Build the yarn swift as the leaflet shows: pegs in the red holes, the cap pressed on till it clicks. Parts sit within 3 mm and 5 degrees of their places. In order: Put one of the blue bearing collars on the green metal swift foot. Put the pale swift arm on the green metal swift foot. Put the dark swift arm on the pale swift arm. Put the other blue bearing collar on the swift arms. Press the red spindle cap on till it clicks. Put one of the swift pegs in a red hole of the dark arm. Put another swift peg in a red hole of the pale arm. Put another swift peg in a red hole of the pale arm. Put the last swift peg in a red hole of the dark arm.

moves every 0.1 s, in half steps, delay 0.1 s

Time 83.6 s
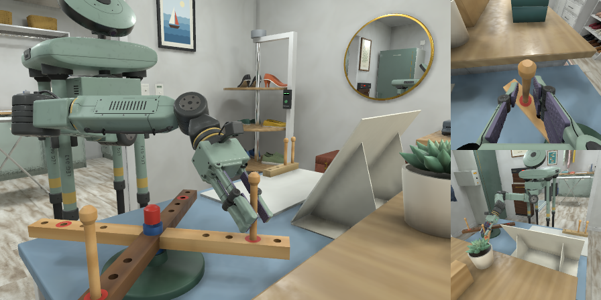C510 R510546369546561436419498441028e393510424

R471472573500494500500
R483482594502488499500e462480513
R501494606502482501500e476480511
R514502608501478502500
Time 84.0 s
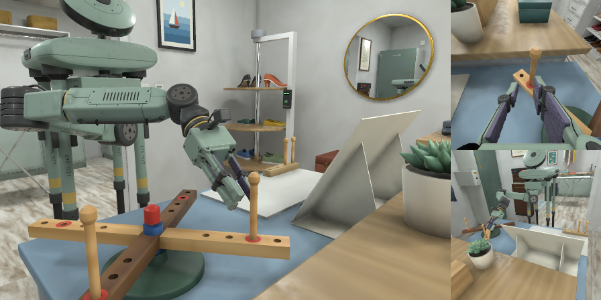C510 R505541384549561438422499437028e385506426

R521506610502476501500
R521506610502478501500
R522504612502476499500
R522506612502476499500
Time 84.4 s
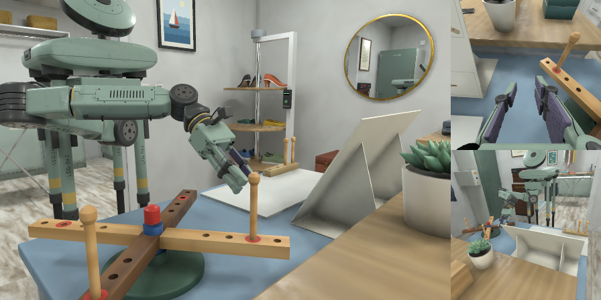C510 R509541407558562447433498426034e384504427

R522506608502476501500e522492498
R523506612502476501500e529488498
R523506610500476500500
R522508608500476500500
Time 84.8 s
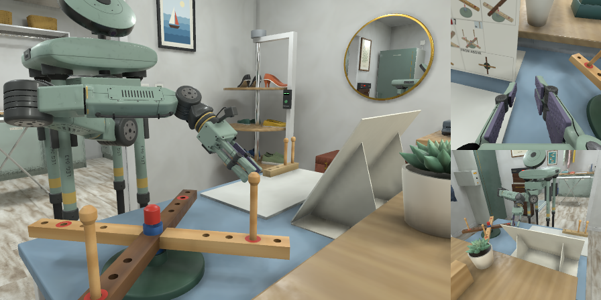C510 R514542432566562458447499415034e389503426

R522506608502476501500
R523506610502476501500
R523508610501476502500e558490498
R523508612500476500500e565488502
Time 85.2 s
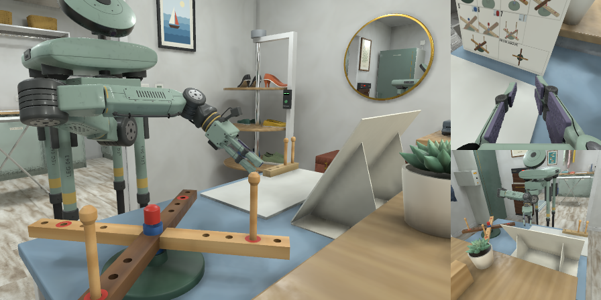C510 R519543455572563471463499407034e398503425

R525508609502476499500e568492504
R525508609502476501500
R525508609501476502500
R525508609500476500500
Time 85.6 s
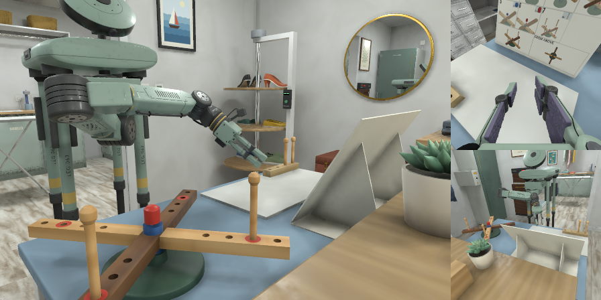C510 R525545479576563484480499402034e414501426

R527508609502476499500
R527508611502476501500
R527508611501476502500e588494533
R529508608500476500500e584492539
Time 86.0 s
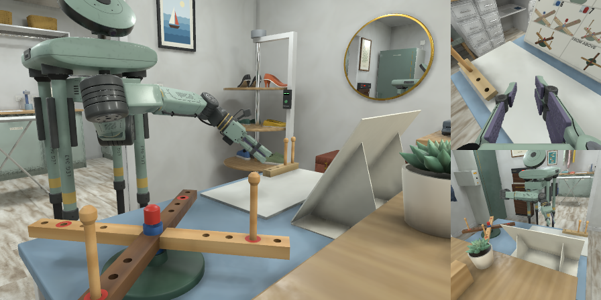C510 R531547502577564498497500400034e432501430

R529510608500476500500
R529510608502476499500
R530508604502478499500
R532510597500480500500
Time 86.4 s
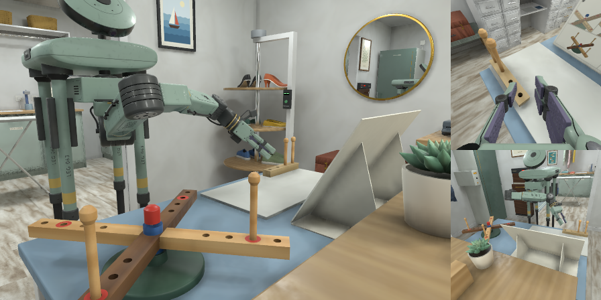C510 R537549525576564511514499401034e451500438

R536514569500486500500
R535516536e534508526
R524510512
R509502502500498500500
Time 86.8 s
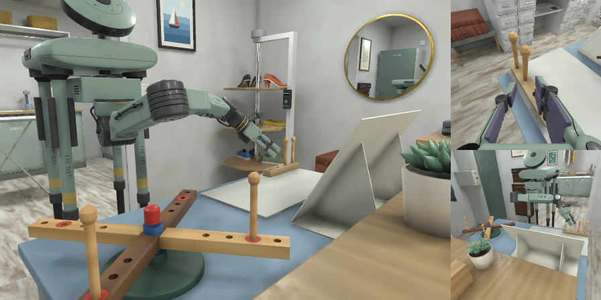C510 R545552541574564518524500403034e464503447

hold
hold
R520508503
R538516508
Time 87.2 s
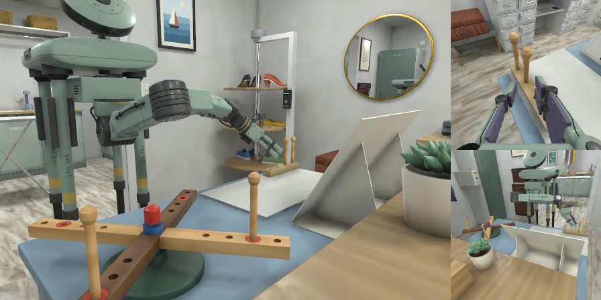C510 R546552541574564519525500403034e464503448

R549522513
R547520512500502500489
R538516510
R525512507
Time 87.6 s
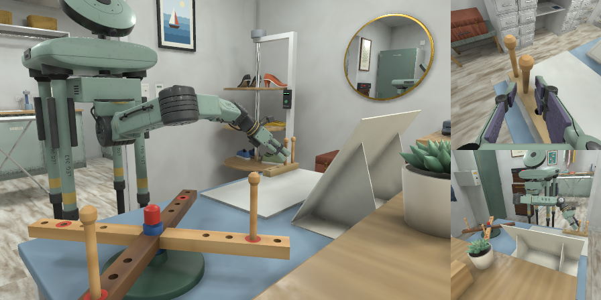C510 R555556543574565519525500403033e470506452

R513506502
R504502501
hold
R500500500500500500477
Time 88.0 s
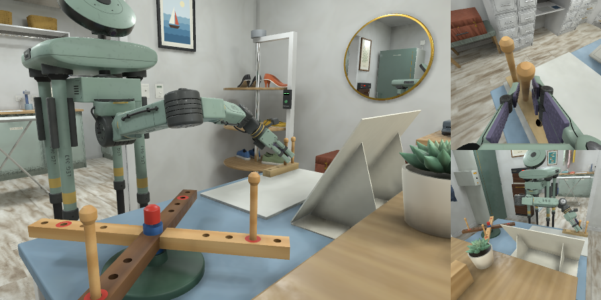C510 R559558544574564518524500403023e472508453

hold
hold
hold
hold
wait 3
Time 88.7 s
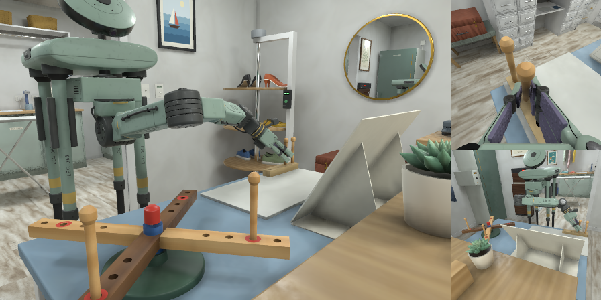C510 R559558544574564518524500403011e472508453

hold
hold
hold
hold
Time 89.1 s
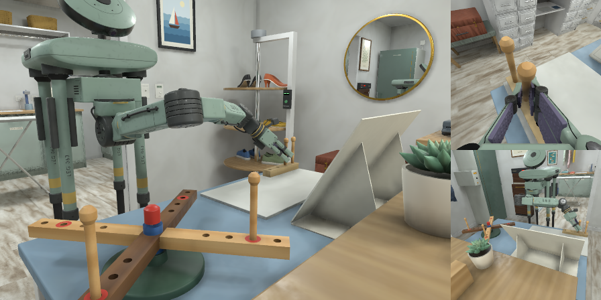C510 R559558544574564518524500403010e472508453

R500472500
R498444499e487464499
R490432486500504500500e477454492
R481442468500508500500
R465456441500516500500
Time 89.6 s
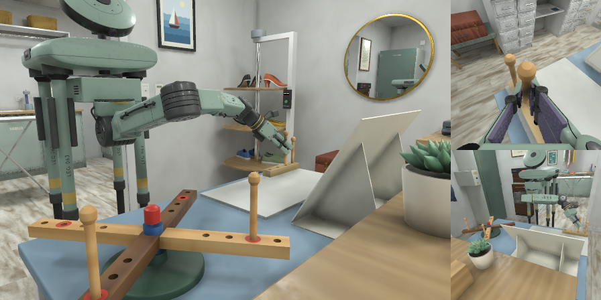C510 R558549543575564518523500403010e469502453

R450474419500524500500e450506450
R442480406500526500500e445516445
R442484406500526500500
R440482405498528501500
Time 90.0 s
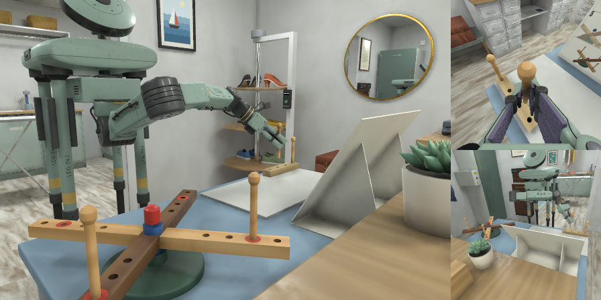C510 R548541528577564507509500400010e459501444

R443482408499528502500
R442482404499528502500
R440484405500528500500
R440484407500528500500
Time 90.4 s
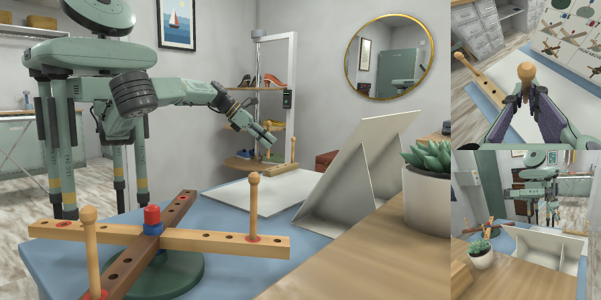C510 R535537508576564491489500401010e442498435

R440484407499530502500
R440484407499530502500
R440482405500530500500
R437482403500530500500
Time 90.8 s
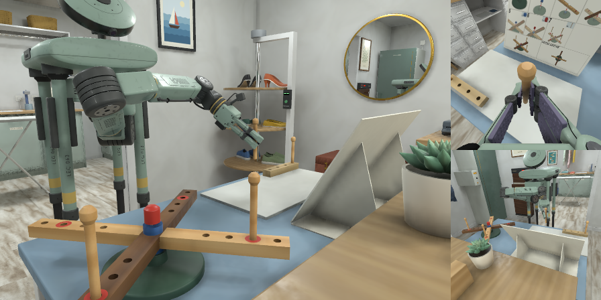C510 R522534488573564476469500405010e425497429

R438484407500530500500
R438484405498532501500
R438484405498532501500
R436484408501532502500
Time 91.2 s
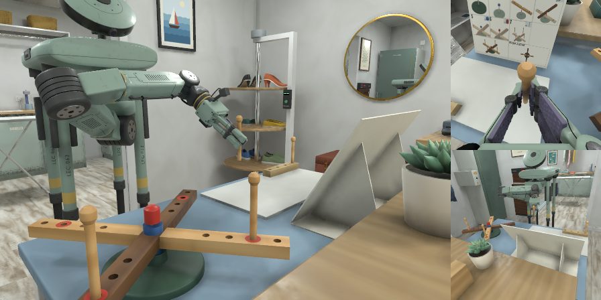C510 R508530468566564461449500414010e406498426

R433486411501532502500
R431490411498530501500
R429492410498530501500
R428496414500528500500
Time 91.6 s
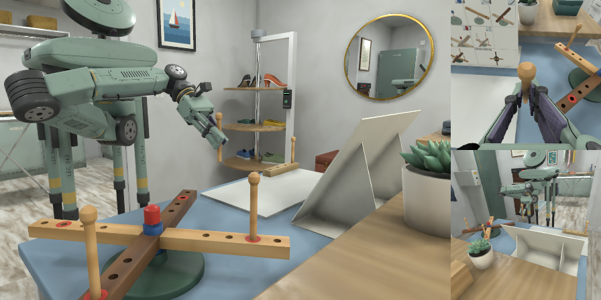C510 R493527449555564447431499428010e388500428

R426498415500528500500e410504528
R423502420500526500500e410500536
R421504420498524501500e419512536
R417508422500524500500e422530533
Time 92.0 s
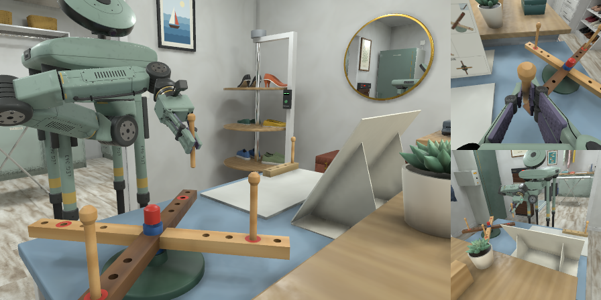C510 R477527431543564437418500443010e369502433

R417510422501524502500
R417510426501522502500
R417512428498522501500
R415514427498522501500
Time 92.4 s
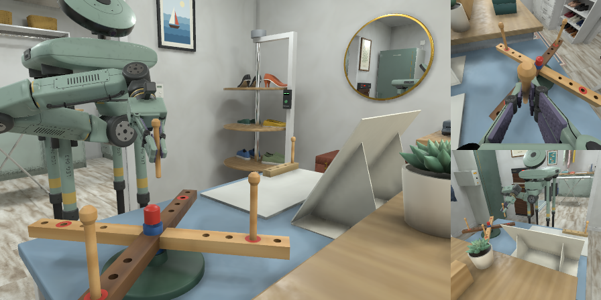C510 R459528414532565431410499457010e353509441

R415516427500522500500
R415516428500520500500
R416516430498520501500
R418514432498520501500
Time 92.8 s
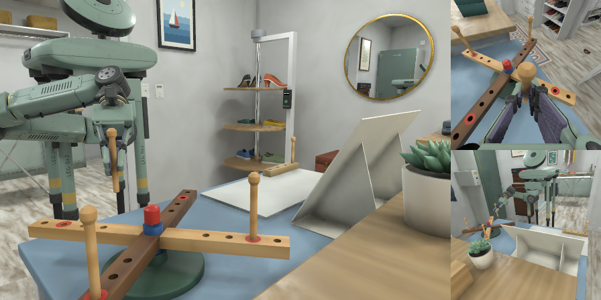C510 R441532399521565427404499472010e341516450

R423516434500520500500
R447526451500514500500
R473532470501508502500
R492522486
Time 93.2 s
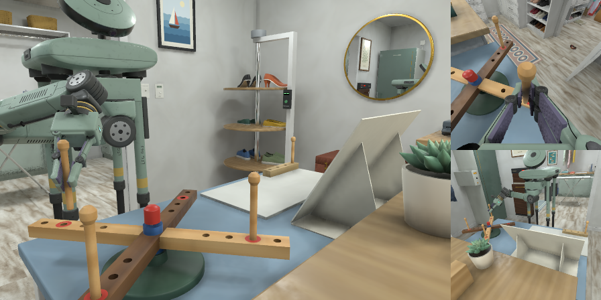C510 R425536386512565424401499484010e335522456

hold
hold
hold
R500506500
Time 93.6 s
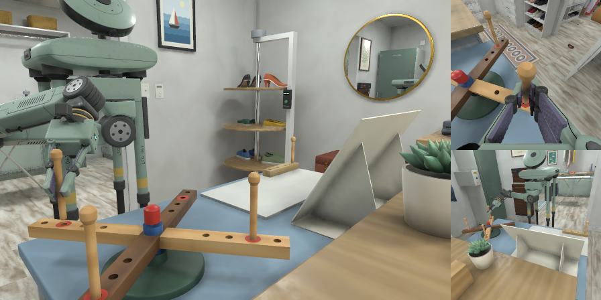C510 R424539384510565424401499486010e335523456

R500510500
R499512498
R499508498
R500508500
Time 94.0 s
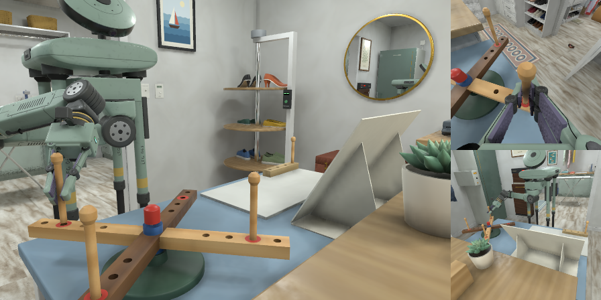C510 R424541384510565424401499486010e334524456

R500508500
R500510500
R498514501
R498516501
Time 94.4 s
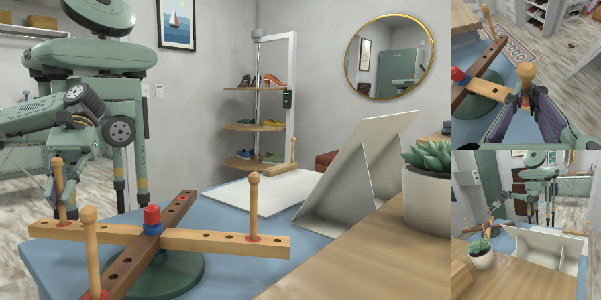C510 R424543384510565424401499486010e334525456

R500516500
R500512500
hold
hold
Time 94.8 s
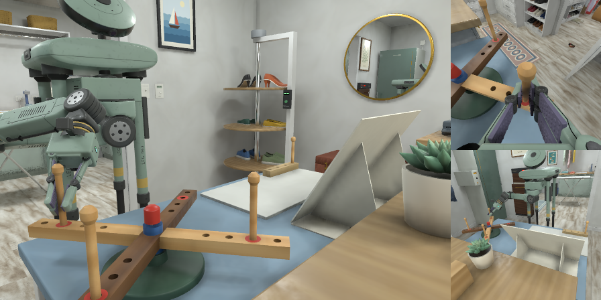C510 R424546384510565424401499486010e334527457

hold
hold
R500498500500500500518
hold
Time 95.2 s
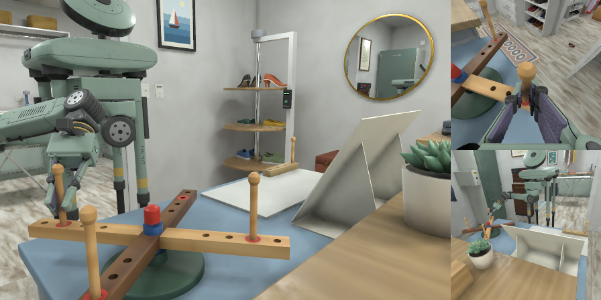C510 R424545384510565424401499486010e334527457

R500500500
hold
hold
hold
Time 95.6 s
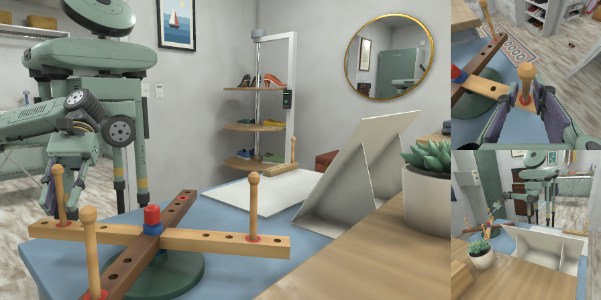C510 R424545384510565424401499486029e334527457

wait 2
R496486528
R497474557500498500506
R522468571500492500500e494472508
R553468570500486500500
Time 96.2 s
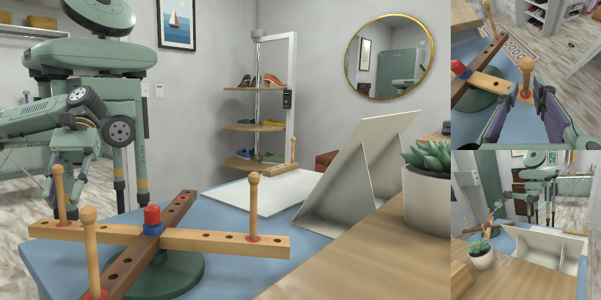C510 R423542390510565424401499485030e332525459

R580474561500482500500
R598480551500478500500
R603480550500474500500
R606480551500474500500
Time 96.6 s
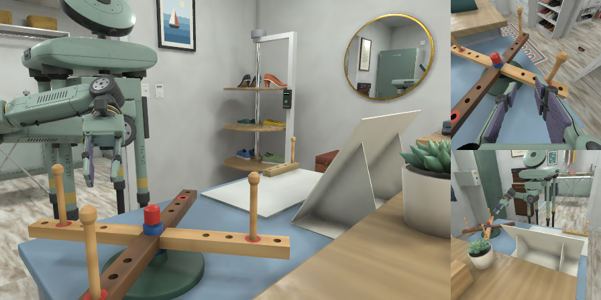C510 R439537403520564426404499473035e339518451

R603482554502474499500
R599484557502474499500
R597486564499474498500
R594488567499474498500
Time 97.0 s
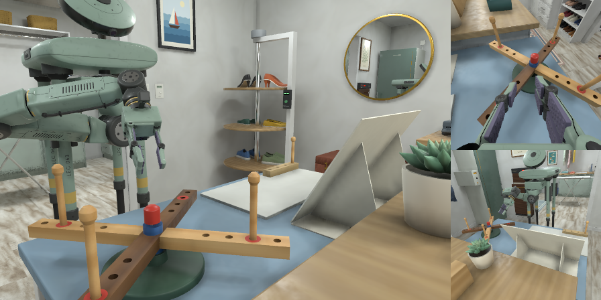C510 R461533414533565432411499455035e354512439

R589492572500474500500
R587496579500474500500
R580498583500474500500
R575500587501474498500
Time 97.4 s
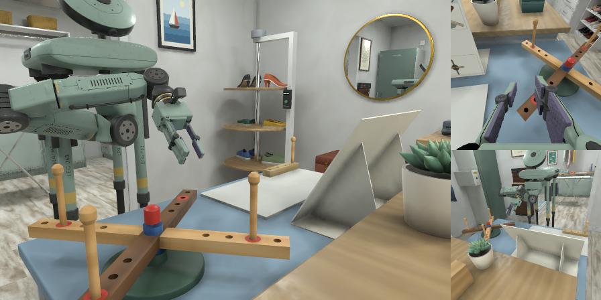C510 R481531430546564439421498439035e371506431

R571502590501472498500
R570506592502472499500
R567508595500474500500
R562508595500476500500e587474498
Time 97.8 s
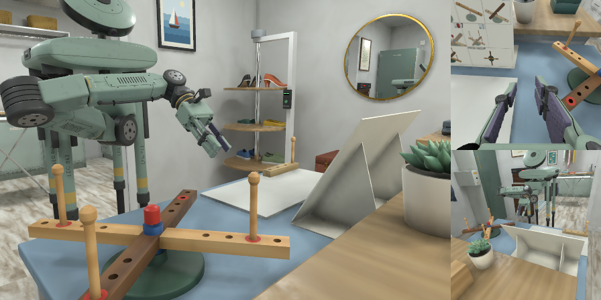C510 R497531449557564449434499425035e389502427

R559510598500476500500
R557512598502474499500
R557512598502474499500
R557512598502474499500
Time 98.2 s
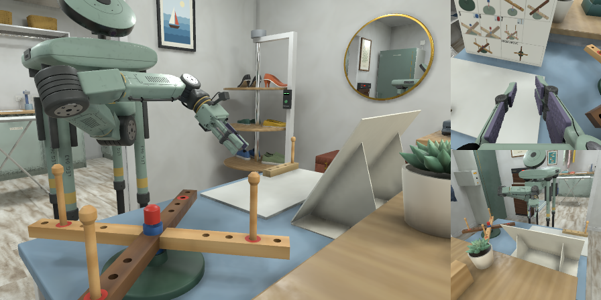C510 R510534470565564460449499414035e410497427

R556514601499472498500
R554516603499472498500e602530515
R553518599502472499500e601544517
R554520601502470499500
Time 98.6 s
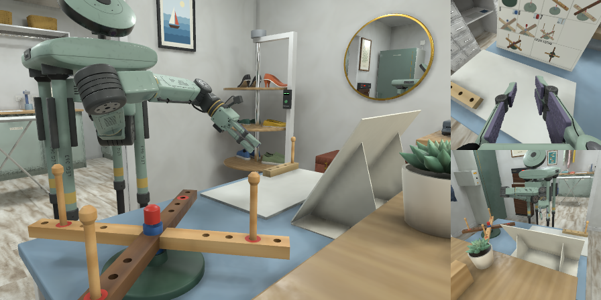C510 R522537491572564473466499406035e431497431

R552520602500470500500
R548522603500470500500
R548524603502468499500
R545526601502468499500
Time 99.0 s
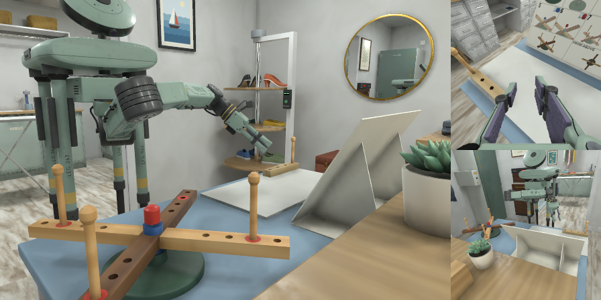C510 R534541513576565490487499401035e450502437

R545524601501468498500
R546526603501468498500
R544526598502470499500
R547526593500472500500
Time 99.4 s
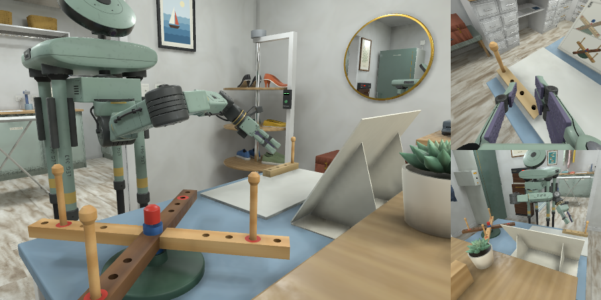C510 R544547535576564507510500400035e464506446

R547522564500480500500e540518539
R541520536e526514524
R526512511502496499500e512510511
Re500502500
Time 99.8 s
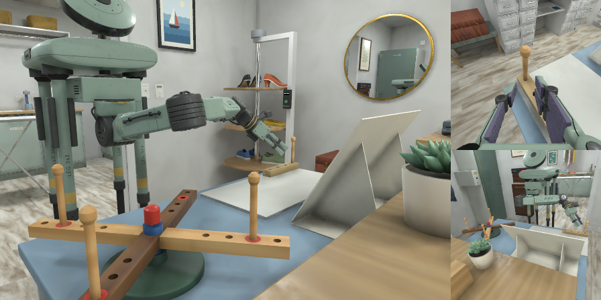C510 R554552550574565518524500403035e474510455

hold
hold
hold
hold
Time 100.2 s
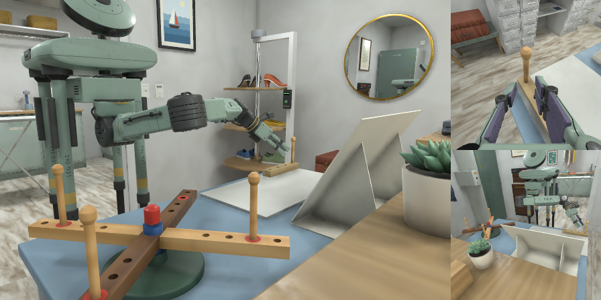C510 R555552550574565519525500403035e474511455

R518508505
R538516510
R549522513
R547520512499500498489
R538516510
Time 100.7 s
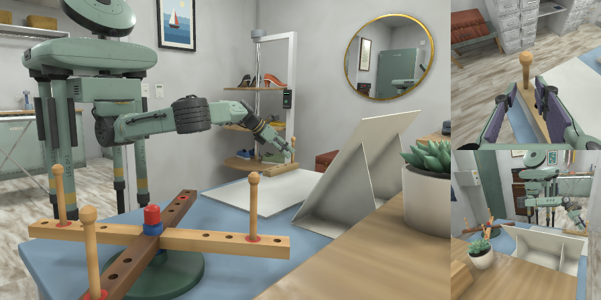C510 R562555552574565519525500403035e477513458

R525510507
R514506504
hold
hold
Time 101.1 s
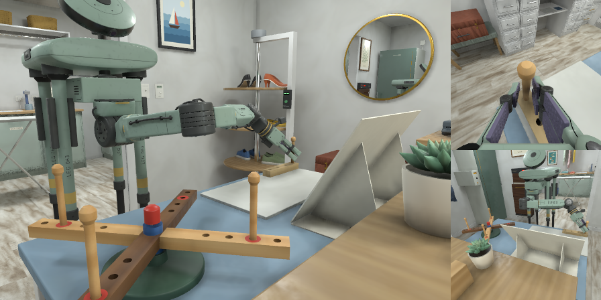C510 R568558553574564519525500403024e480515462

R499500498500500500477
hold
hold
hold
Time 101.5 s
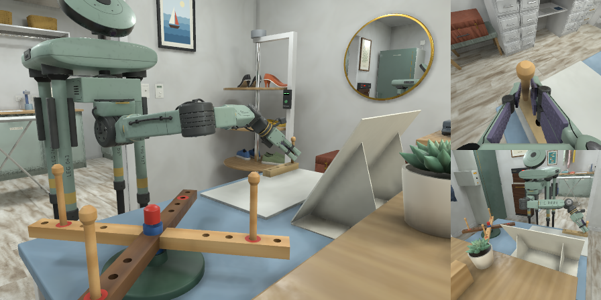C510 R568558553574564519525500403014e480515462

hold
hold
hold
hold
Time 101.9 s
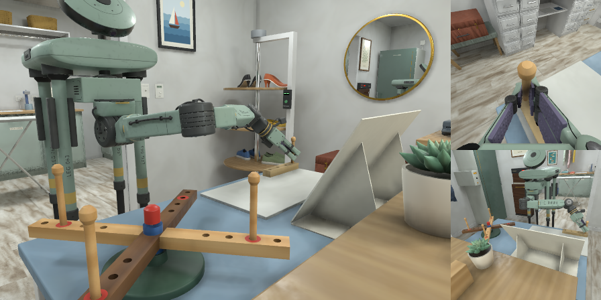C510 R568558553574564519525500403011e480515462

R500472500
R499444498
R490432486500506500500
R479442471500512500500
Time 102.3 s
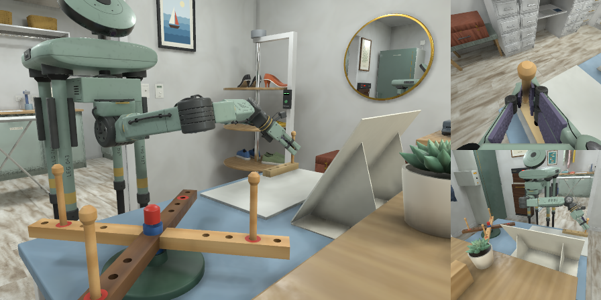C510 R567550552574564518524500403010e479513462

R462462446500520500500e468464469
R447478424500526500500e457466458
R439488411500530500500
R438490407501532502500
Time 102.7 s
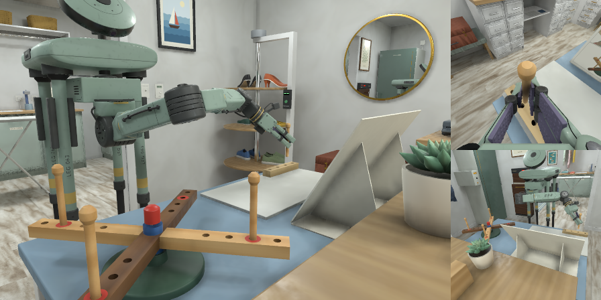C510 R558543540577564507509500400010e473505456

R438488407499534502500
R439488409499532502500
R439490409498532501500
R436492406498534501500
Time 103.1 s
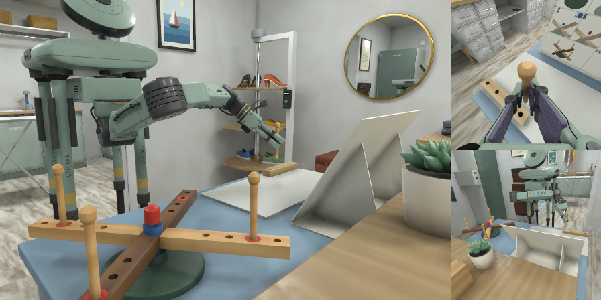C510 R544540520576564489485500401010e461501446

R436492408498534501500
R436490408501534502500
R436492408501534502500
R439494409498532501500
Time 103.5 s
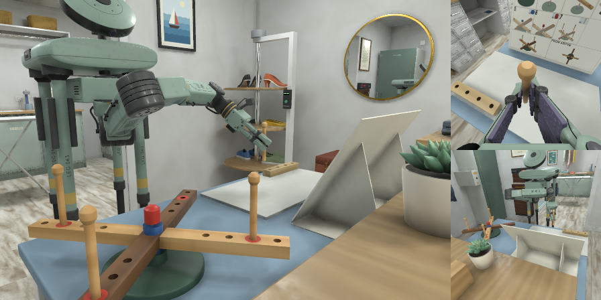C510 R530538500571564471462500408010e448498438

R439494409498532501500
R436494408501534502500
R437494410501534502500
R436494408498534501500
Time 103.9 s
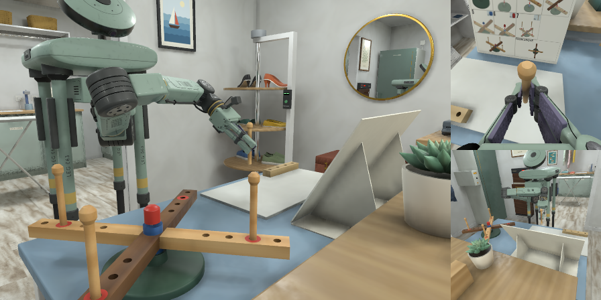C510 R516537481562564455441500419010e434497432

R436496408498532501500
R435496404500534500500
R436496406501534502500
R437498410501532502500
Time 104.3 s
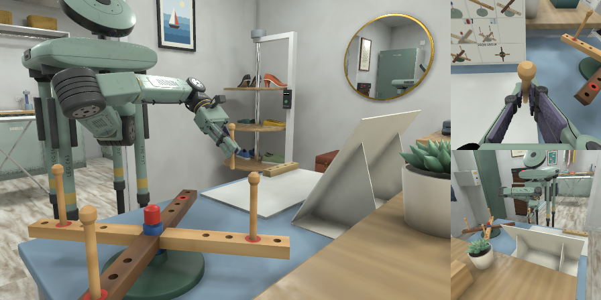C510 R502535461550564441424500435010e417498427

R436498408498534501500
R436498406498534501500
R439500409500532500500
R439500409500532500500e425484515
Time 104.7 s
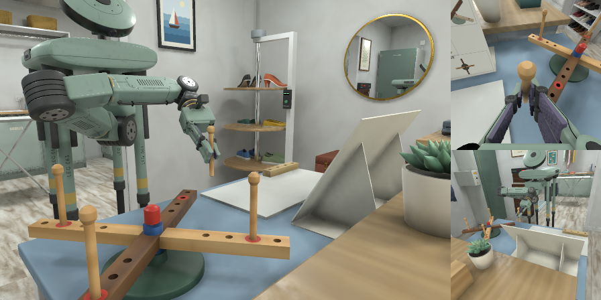C510 R488535441534564431411499455010e400499426

R437500410498532501500e426466525
R442502419498530501500e439478519
R462514440500520500500
R481526462501512502500
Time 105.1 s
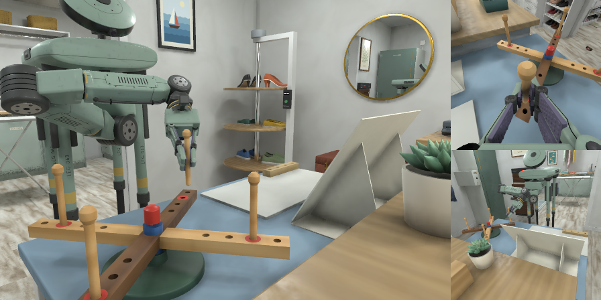C510 R476536423518564425403499476010e384496430

R494520485
hold
hold
R500500500
